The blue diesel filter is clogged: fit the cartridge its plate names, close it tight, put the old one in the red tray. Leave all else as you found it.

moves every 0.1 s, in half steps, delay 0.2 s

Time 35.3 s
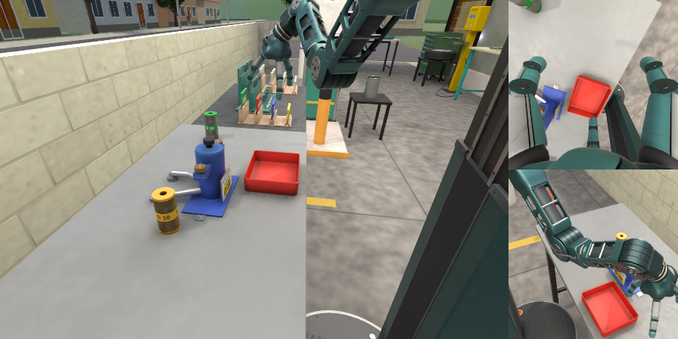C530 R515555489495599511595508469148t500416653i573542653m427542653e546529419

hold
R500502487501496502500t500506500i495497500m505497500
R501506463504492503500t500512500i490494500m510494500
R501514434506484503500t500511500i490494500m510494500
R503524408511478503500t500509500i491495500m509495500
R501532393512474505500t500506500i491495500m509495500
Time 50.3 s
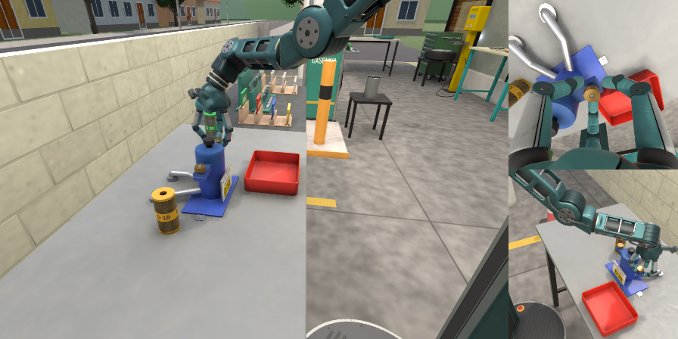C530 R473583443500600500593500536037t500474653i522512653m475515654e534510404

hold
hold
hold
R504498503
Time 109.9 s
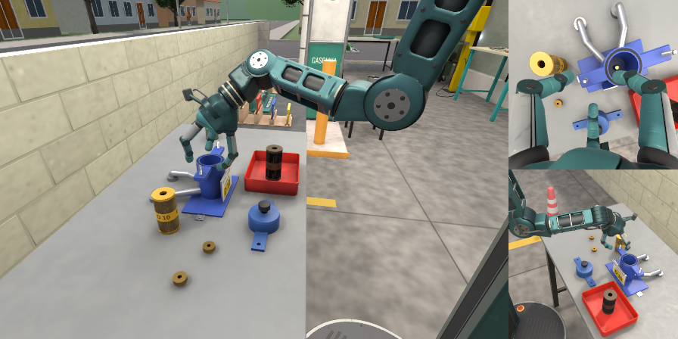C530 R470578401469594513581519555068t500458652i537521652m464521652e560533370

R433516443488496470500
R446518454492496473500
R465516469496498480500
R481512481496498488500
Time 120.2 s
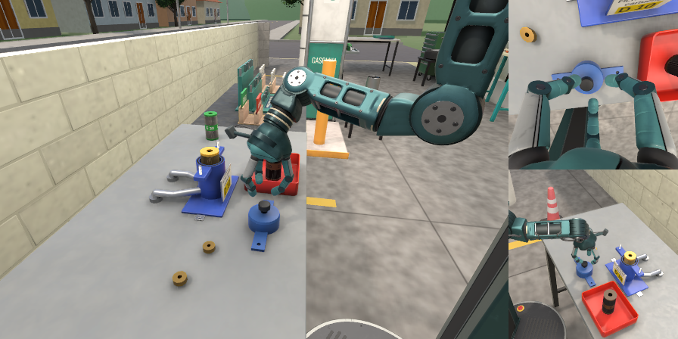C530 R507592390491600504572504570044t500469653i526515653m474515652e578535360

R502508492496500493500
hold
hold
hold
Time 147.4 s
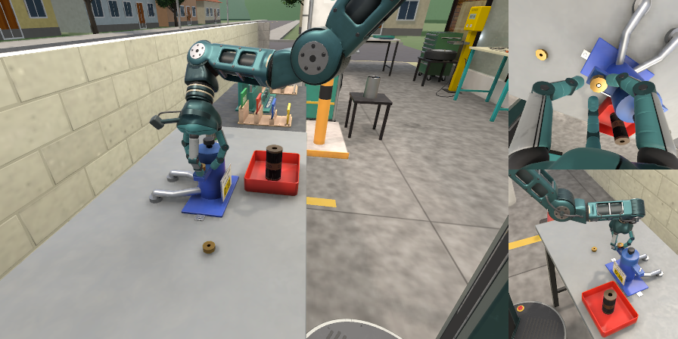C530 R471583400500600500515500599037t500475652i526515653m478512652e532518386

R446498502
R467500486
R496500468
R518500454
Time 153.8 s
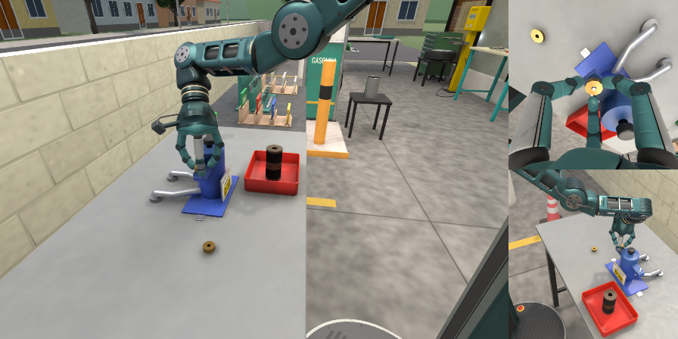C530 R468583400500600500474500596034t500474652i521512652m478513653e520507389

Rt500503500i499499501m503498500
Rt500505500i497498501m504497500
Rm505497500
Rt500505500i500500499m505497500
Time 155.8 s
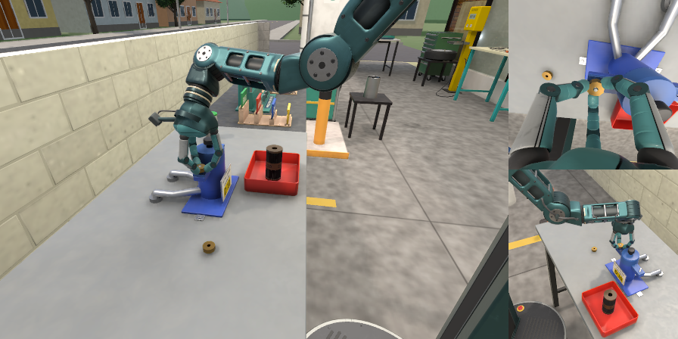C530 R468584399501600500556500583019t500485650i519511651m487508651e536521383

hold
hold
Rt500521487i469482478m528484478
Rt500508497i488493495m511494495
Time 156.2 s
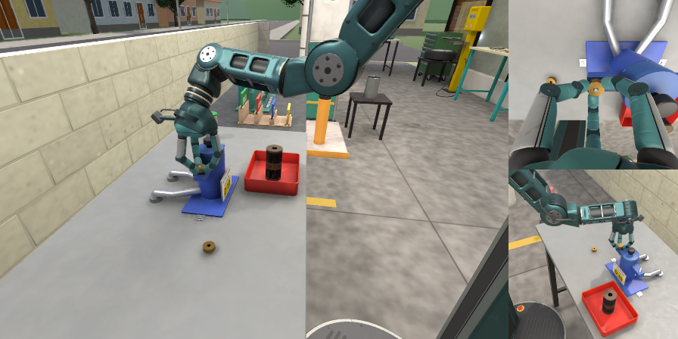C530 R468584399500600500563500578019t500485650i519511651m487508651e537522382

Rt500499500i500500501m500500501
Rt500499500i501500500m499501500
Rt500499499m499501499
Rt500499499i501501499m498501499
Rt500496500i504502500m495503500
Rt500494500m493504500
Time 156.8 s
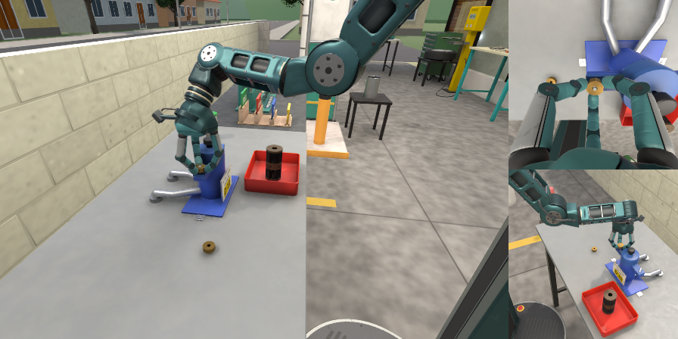C530 R469583400500600499564500577024t500481652i521512652m485509652e537522382

Rt500493501m494503501
Rt500496501i504502501
R501498502
R501484502501500502500i505503501
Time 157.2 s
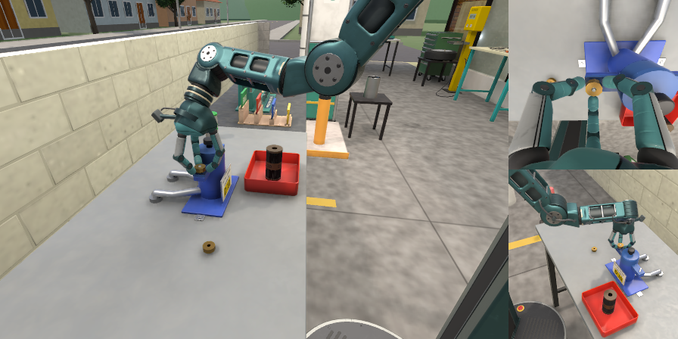C530 R468583400500600500564500577034t500475652i522513652m479512652e537522382

R503470501502500504500
R506464490504500512500
R510468476508500523500t500496500i502501500m496502500
R516482457508502532500i500500499
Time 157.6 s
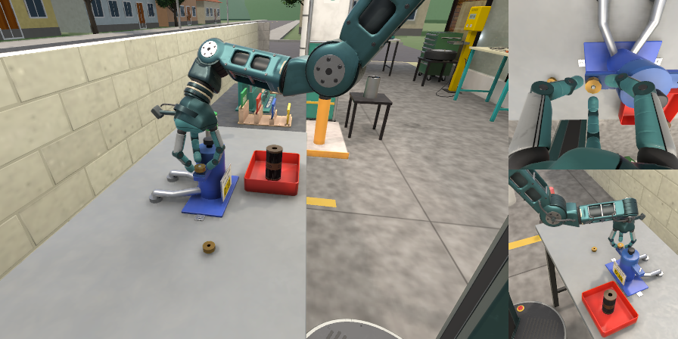C530 R468580400499600500564500577039t500473652i526515653m478513652e538523382

R517498443508502536500i499500500
R521518430507502537500m498501500
R522534422503500535500
R523550420499500523500
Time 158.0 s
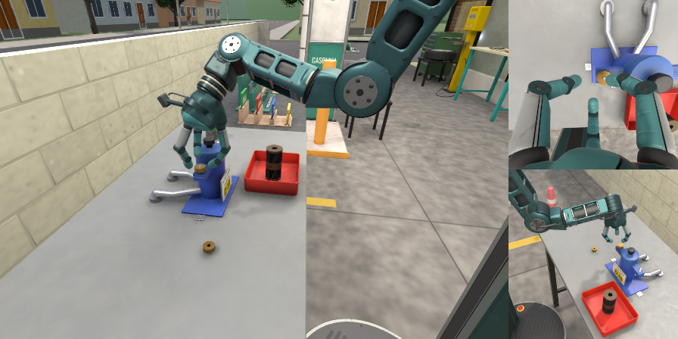C530 R470576393479598506564509576044t500470652i527516652m474515652e552530373

R520560419494502510500
R517568425490502490500
R512568437488502474500
R508564455491500466500
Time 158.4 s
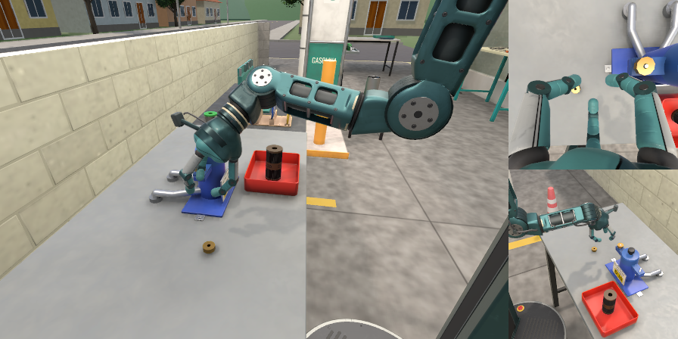C530 R474585377463593506562520576045t500470652i527515653m473515652e568535363

R504560469494500464500
R501550481498500467500
R501540488498502471500
R502528495498502479500
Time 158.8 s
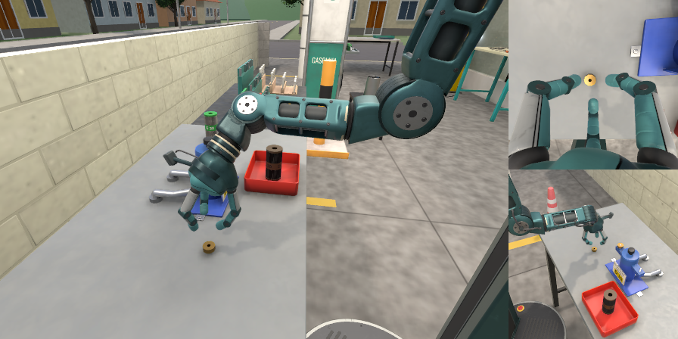C530 R477599366483598501566511574045t500469652i527515653m473515652e562534364

R501516497498500488500
R500508500499500494500
R500504500
hold
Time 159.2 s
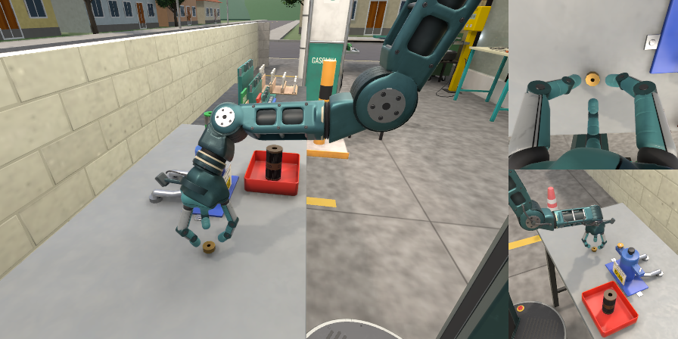C530 R477605364499600500568501574045t500469652i527515653m473515652e553532365

hold
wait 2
R497500499
hold
hold
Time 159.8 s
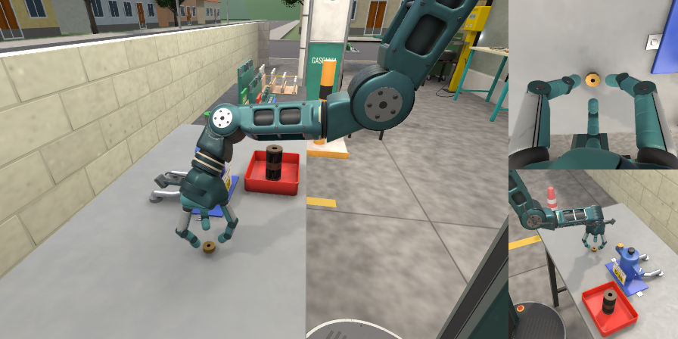C530 R477606364500600500568500573045t500469652i527515653m473515652e552531365

hold
R502518499
R501536497
R499540498
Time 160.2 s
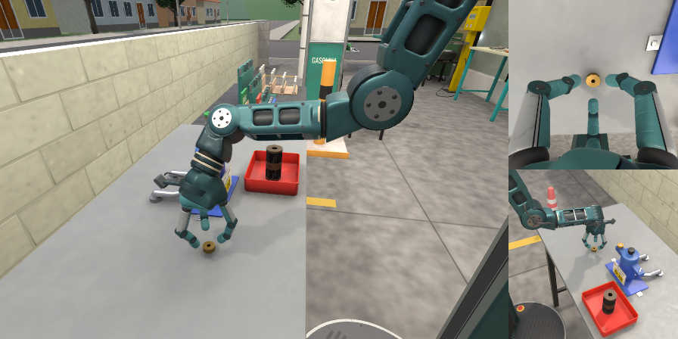C530 R477606364500600500568500573045t500469652i527515653m473515652e552531365

R500532500
R500520500
hold
hold
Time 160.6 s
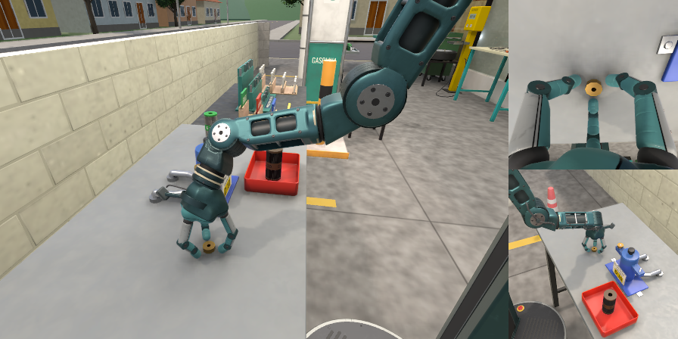C530 R477613364500600500568500574045t500469652i527515653m473515652e549530366

Rt500503500i497498500m502499500
Rt500505500i495497500m504498500
hold
Rt500505500i495497500m504498500
Rt500505500i495497500m504498500
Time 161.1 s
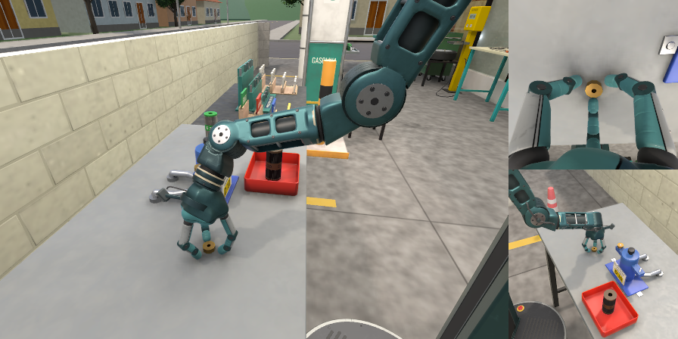C530 R477614364500600500568500574040t500472652i524514653m475515652e549530366

Rt500505500i495497500m504498500
Rt500505500i495497500m504498500
Rt500505500i495497500m504498500
Rt500501500i499499500m504498500
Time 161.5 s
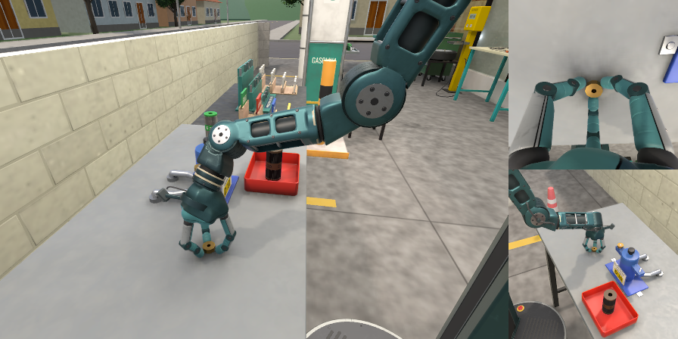C530 R477614364500600500568500574028t500478652i519511653m479512652e549530366

Rt500502499i496498498m503498499
Rt500507496i490494494m509495495
Rt500512494i484491491m514492492
R500496500t500509496i488493494m511493494
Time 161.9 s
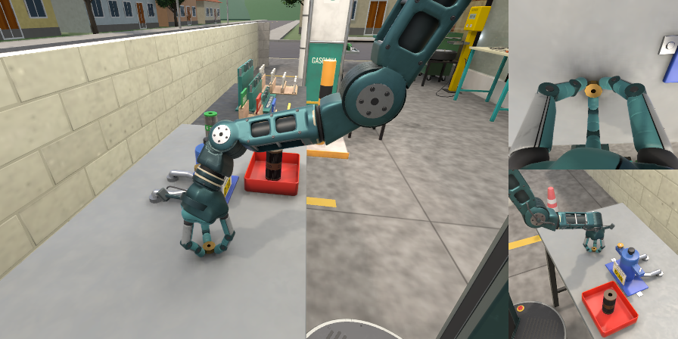C530 R477614364500600500568500574024t500480653i517510653m482511653e549530366

R501480502
R506460506
R516438521
R528424539
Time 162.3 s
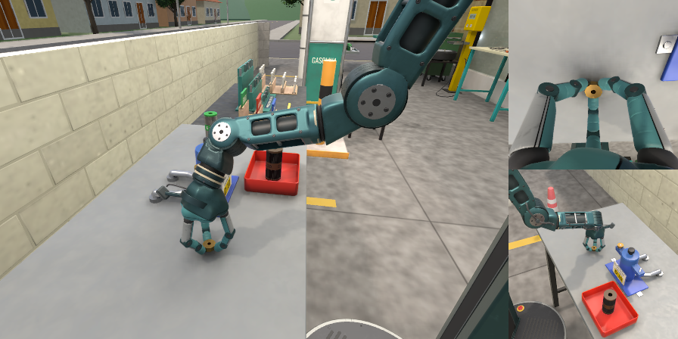C530 R477611364500600500568500574022t500481652i516509652m482510652e549530366

R534420559t500510496i487492493m513493493
R536424571501502497500t500511495i485491492m514492492
R535430577501502497500t500512494i484491491m516491491
R528432582t500512495
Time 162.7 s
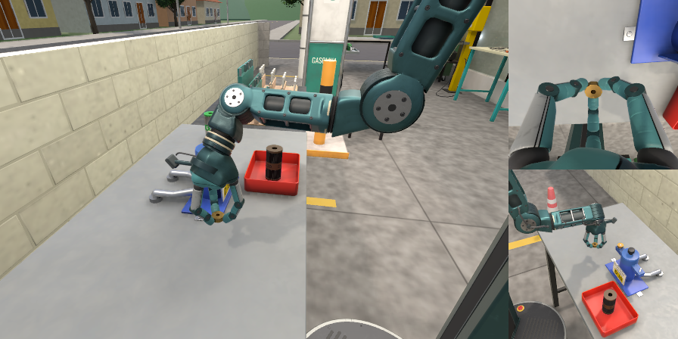C530 R483596373499600500568501573022t500482652i516509652m482510652e557533366

R522436588
R515440592500502500500
R508444595
R502446597
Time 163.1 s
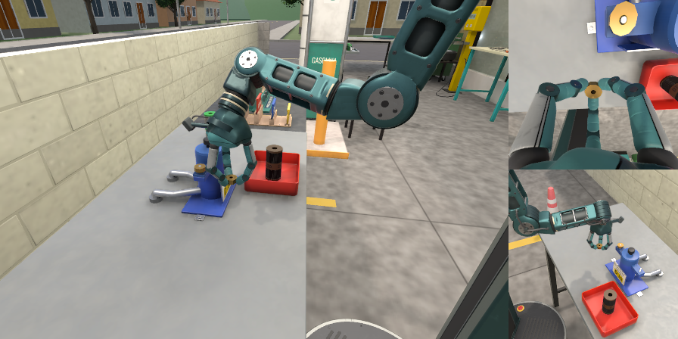C530 R488582390500600500569500573021t500482652i515509652m482510652e558533370

R492450600
R483458600501502497500
R474466600
R465474600
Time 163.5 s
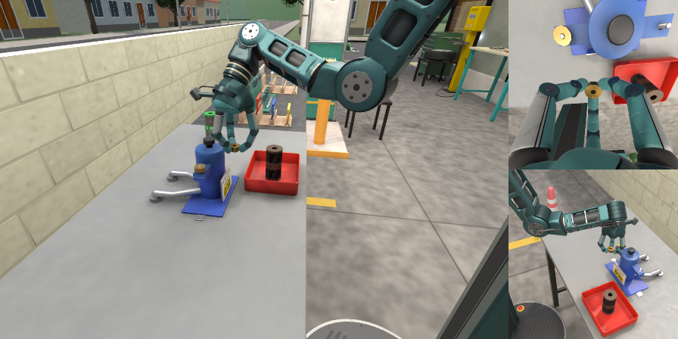C530 R488572410499600500569501572021t500482652i515509652m482510652e552529380

R455488597
R449504591501502502500
R454528570
R465546548
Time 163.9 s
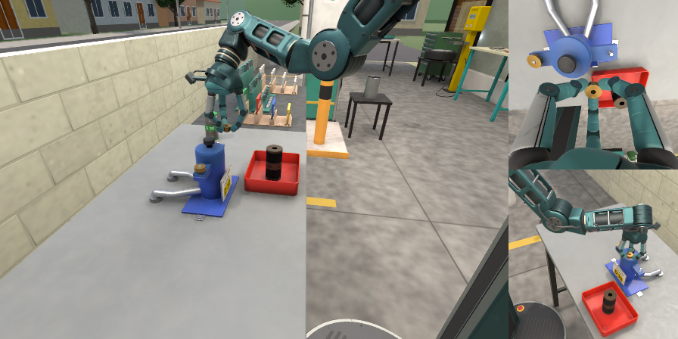C530 R480568431500600499570500572021t500482652i515509652m482510652e541519396

R481548524
R493536508
R500520500
R499508498
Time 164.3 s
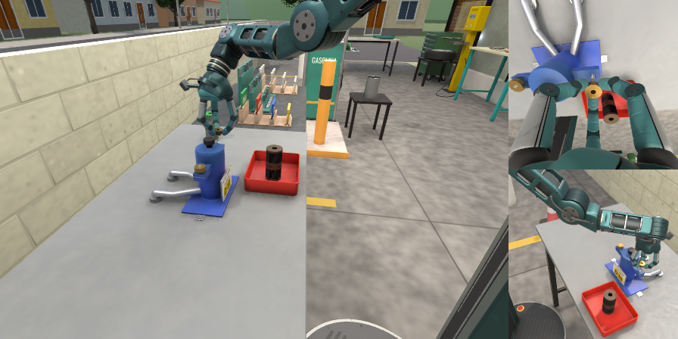C530 R474576440500600499570500571021t500482652i515509652m482510652e532507406

hold
hold
hold
R500504500
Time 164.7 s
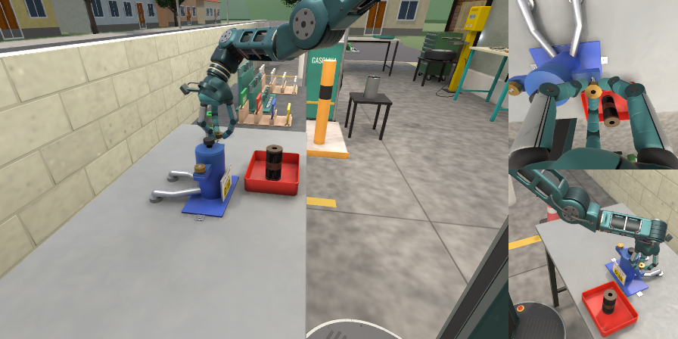C530 R474578440500600500570500571021t500482652i515509652m482510652e532506406

R500508500
R500510500
R500510500
R502512499
R500512500
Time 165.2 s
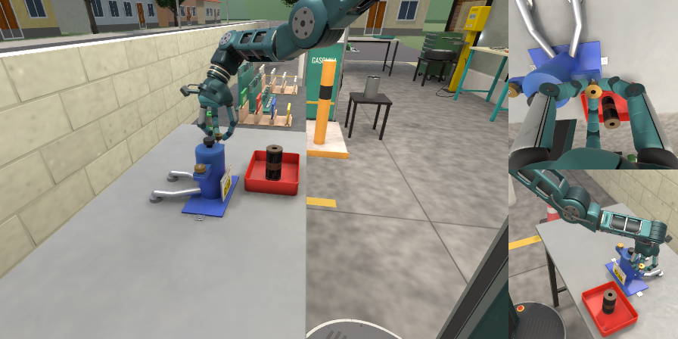C530 R474579440500600500570500571021t500482652i515509652m482510652e532506407

hold
hold
hold
hold
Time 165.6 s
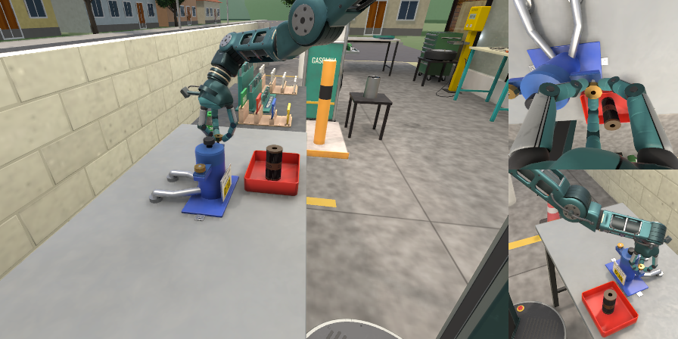C530 R474580440499600500570501571021t500482652i515509652m482510652e531505407

R498508501
R499508498i485492493
hold
hold
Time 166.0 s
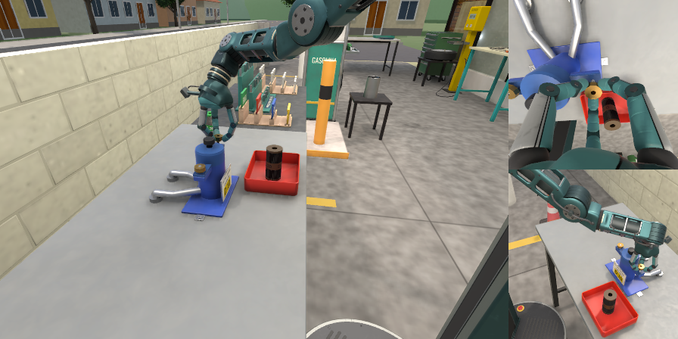C530 R474580440499600500570501571021t500482652i515509652m482510652e531504407

R501508497
hold
R503508496
R504508498i484492492
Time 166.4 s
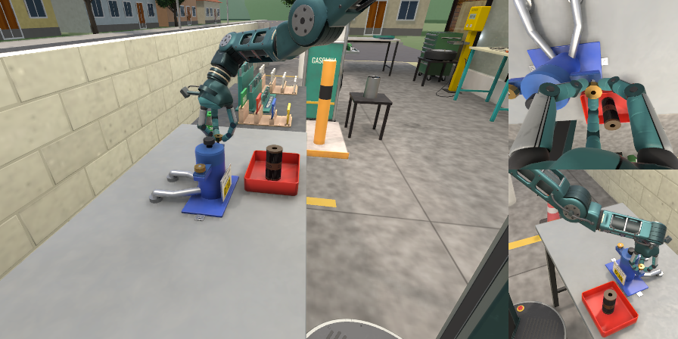C530 R474580440499600500570500571021t500482652i515509652m482510652e531505407

hold
R503508501
Ri484492492
R503508501i484492492
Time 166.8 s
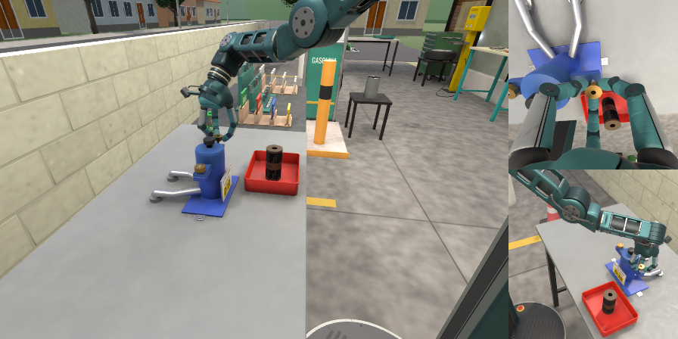C530 R474580440499600500570500571021t500482652i515509652m482510652e532505407

R501508502i484493492
Ri484493492
R498508501i484493492
Ri484493492
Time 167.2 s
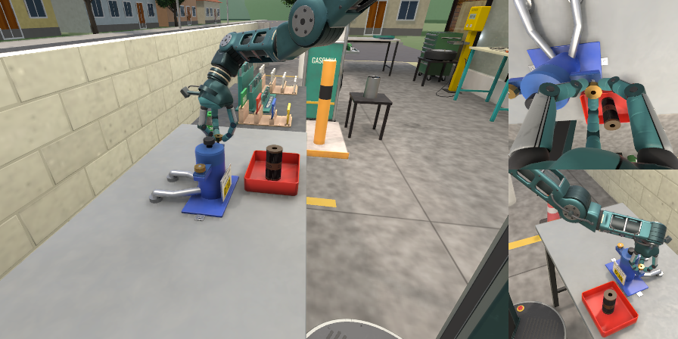C530 R474580440499600500570501571021t500482652i515509652m482510652e531505407

Ri484493492
R500508500i484493492
R502508499i484493492
Ri484493492
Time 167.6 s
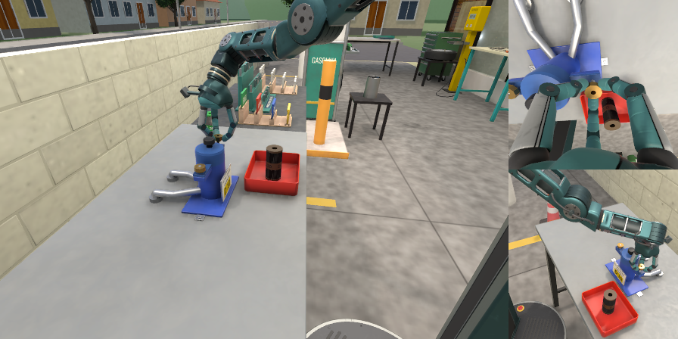C530 R474580440499600500570501571021t500482652i515509652m482510652e531504407

Ri484493492
Ri484493492
Ri484493492
Ri484493492
R500508500i484493492
R497508499i484493492
Ri484493492
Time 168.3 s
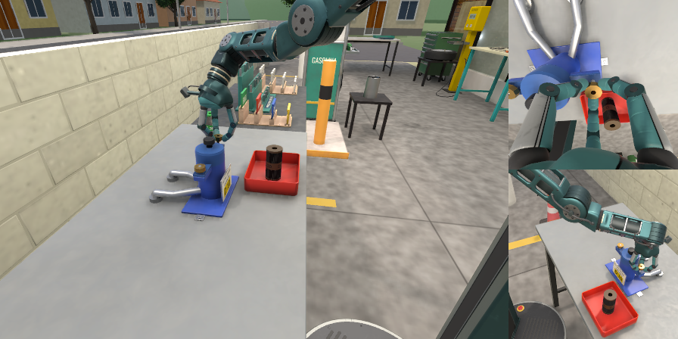C530 R474580440499600500570501571021t500482652i515509652m482510652e531505407

R498508496i484493492
R500508496i484493492
R502508495i484493492
Ri484493492
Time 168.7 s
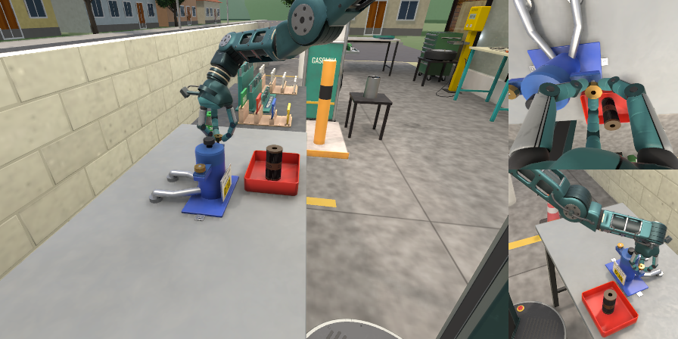C530 R474580440499600500570500571021t500482652i515509652m482510652e531504407

R504508495i484494492m516491492
R505508497499500498500i484494492
R506508499i484494492
R505508502i483494492
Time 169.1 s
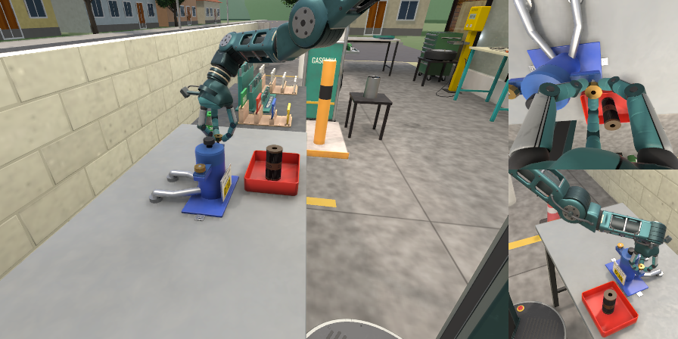C530 R474580439499600500570500571021t500482652i515509652m482510652e531506406

R505508502i484494492
R504508503i484494492
R502508504i484494492
R499508503i484494492
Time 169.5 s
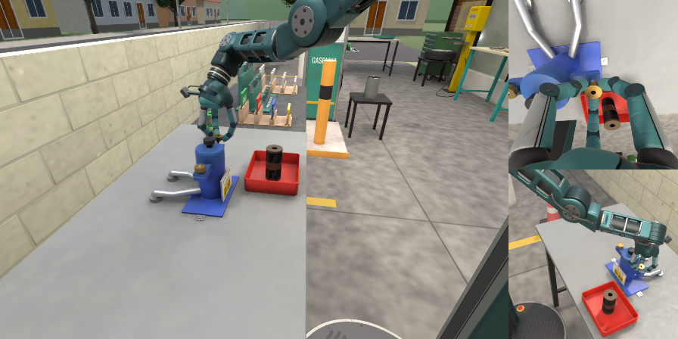C530 R474580440499600500570500571021t500482652i515509652m482510652e531505407

Ri484494492
R498508501i484494492
R497508499t499512494i484494492
R499508498i484494492
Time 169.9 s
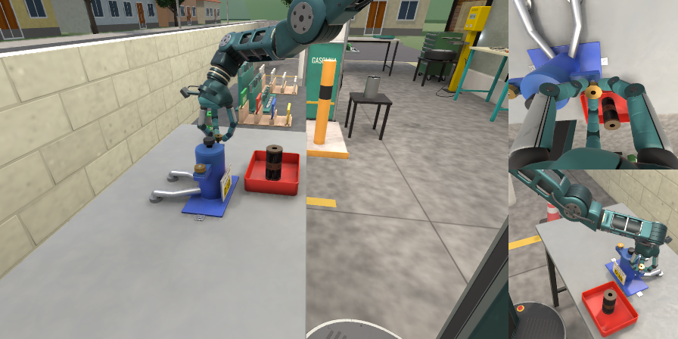C530 R474580440500600500570500571021t500482652i515509652m482510652e531504408

R504508498i484494492
Ri484494493
Ri484494493
Ri484494492
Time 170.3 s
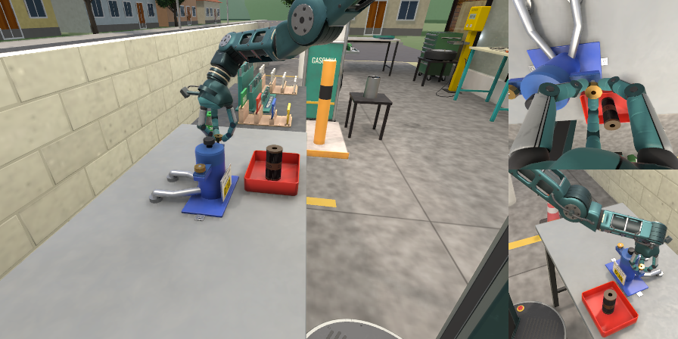C530 R474580440499600500570500571021t500482651i515509652m482510652e531504407

Ri483494492
Ri483494492m517491492
R500502500i483494492
R499498498i483494492
R497498499i483495492
Ri483495492m517490491
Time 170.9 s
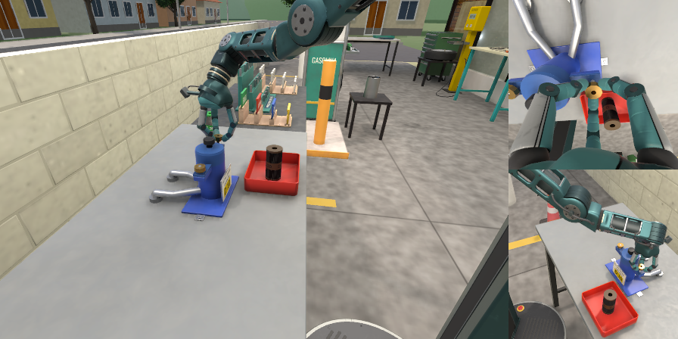C530 R474580440500600500570500571021t500482651i515509652m482510652e531505407

R498500501t499511495i483495492
R500504500t499511495i483495492
R500506500t499511495i483495492
R500506500i483495492
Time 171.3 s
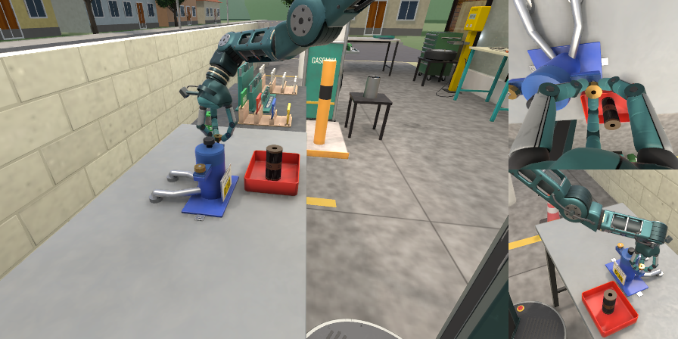C530 R473580440500600500570500571021t500482651i515509652m482510652e531505407

R500504500i483495492
Ri483495492
Rt499511495i483495492
Rt499509496i486496494m515492492
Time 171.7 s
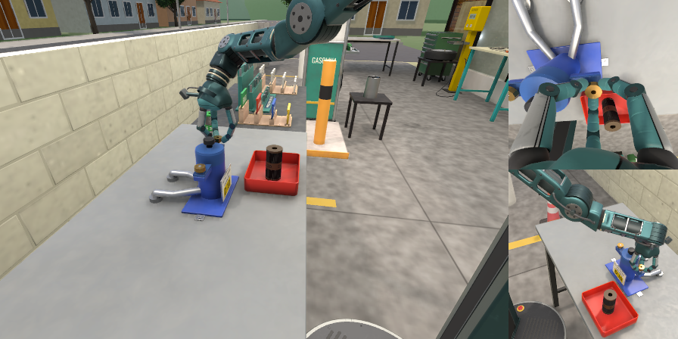C530 R473581440500600500570500571021t500482652i515509652m482510652e530504407

R500502500i486496494m515492492
R500508500i486496494m515492492
R500514500500506500500t499507497i488497495m513493494
R500512500500534500500i488497495
